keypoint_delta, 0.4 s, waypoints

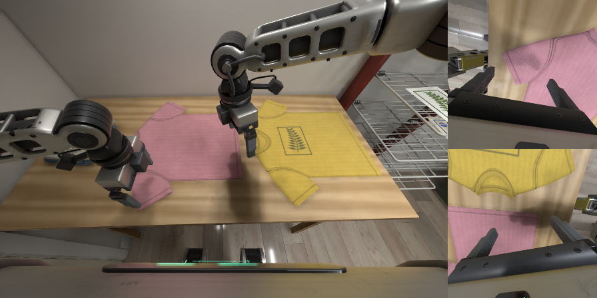R 47 337 281, 17 98 -5, 34 -11 -93, 110. L -215 391 176, 0 100 0, -2 0 100, 110. Base. Head 0 54. Camera 1283, 0 81 58, 100 0 0

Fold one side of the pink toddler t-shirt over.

R512552449502491520420518503 L500500500 B500500500
